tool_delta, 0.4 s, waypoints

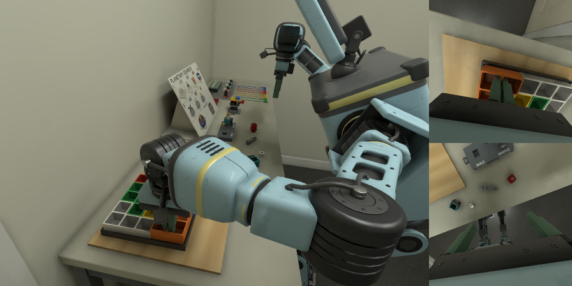R 278 252 912, 0 100 0, 32 0 95, 110. L -80 443 359, 0 100 0, -99 0 16, 3. Base. Camera 1290, 3 49 87, 100 -6 0

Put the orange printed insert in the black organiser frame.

L499499511500500500497
